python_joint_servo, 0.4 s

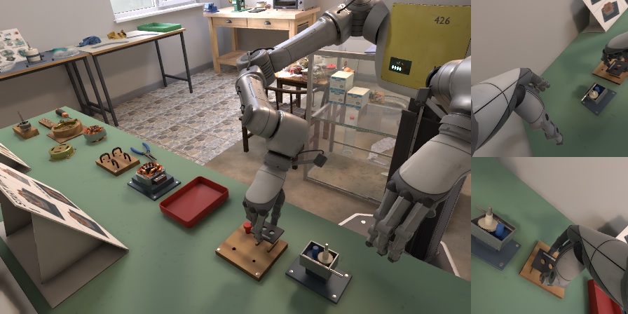R joints 69 27 -66 78 -137 63 -129, 693 48 65, 3 1 -100, 95 31 3, 27, tips 13 19 134, 16 79 135, 7 47 69, -11 46 61. L joints 34 29 -6 125 28 -115 31, 608 292 227, 0 0 -100, -100 0 0, 104, tips 9 10 133, 25 -112 135, 6 -113 135, -11 -113 131. Torso joints 740. Camera 985 457 587, -41 -74 -53, -84 53 -8
right.servo_j([1.204, 0.471, -1.147, 1.369, -2.383, 1.091, -2.247])
right.gripper.move(0.027)
right.move_thumb(0.013, 0.019, 0.134)
right.move_index(0.016, 0.079, 0.135)
right.move_middle(0.007, 0.047, 0.069)
right.move_ring(-0.011, 0.046, 0.061)
left.servo_j([0.600, 0.511, -0.105, 2.189, 0.488, -2.014, 0.540])
left.gripper.move(0.104)
left.move_thumb(0.009, 0.010, 0.133)
left.move_index(0.025, -0.112, 0.135)
left.move_middle(0.006, -0.113, 0.135)
left.move_ring(-0.011, -0.113, 0.131)
torso.move(0.740)

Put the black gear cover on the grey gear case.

right.servo_j([1.300, 0.422, -1.111, 1.389, -2.339, 1.211, -2.215])
right.gripper.move(0.012)
right.move_thumb(0.013, 0.030, 0.132)
right.move_index(0.017, 0.069, 0.133)
right.move_middle(0.007, 0.048, 0.068)
right.move_ring(-0.011, 0.047, 0.060)
left.servo_j([0.599, 0.511, -0.105, 2.188, 0.488, -2.012, 0.539])
